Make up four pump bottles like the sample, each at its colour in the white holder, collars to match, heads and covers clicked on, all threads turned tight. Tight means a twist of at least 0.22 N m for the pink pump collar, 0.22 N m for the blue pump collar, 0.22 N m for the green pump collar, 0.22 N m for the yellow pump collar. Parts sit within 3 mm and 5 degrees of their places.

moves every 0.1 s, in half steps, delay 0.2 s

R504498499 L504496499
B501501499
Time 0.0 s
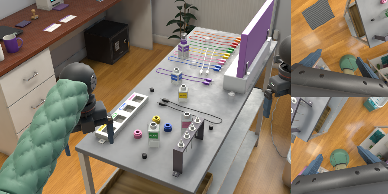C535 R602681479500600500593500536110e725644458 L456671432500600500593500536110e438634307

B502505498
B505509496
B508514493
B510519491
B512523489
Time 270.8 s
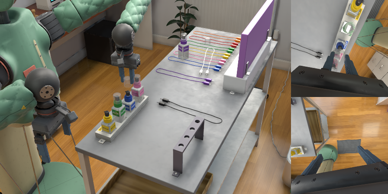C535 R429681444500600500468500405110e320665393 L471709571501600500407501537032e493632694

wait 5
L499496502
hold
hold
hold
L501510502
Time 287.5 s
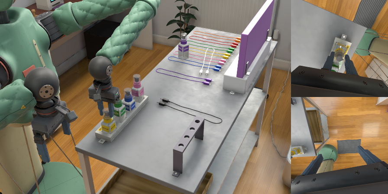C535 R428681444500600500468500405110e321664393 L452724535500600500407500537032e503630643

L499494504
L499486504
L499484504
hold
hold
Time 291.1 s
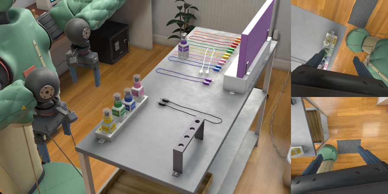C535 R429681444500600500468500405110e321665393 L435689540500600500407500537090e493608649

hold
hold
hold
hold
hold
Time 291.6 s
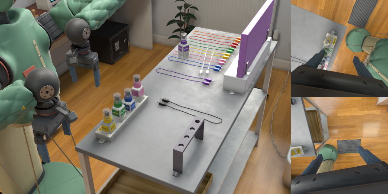C535 R429681444500600500468500405110e321665393 L435689540500600500407500537090e493608649

done
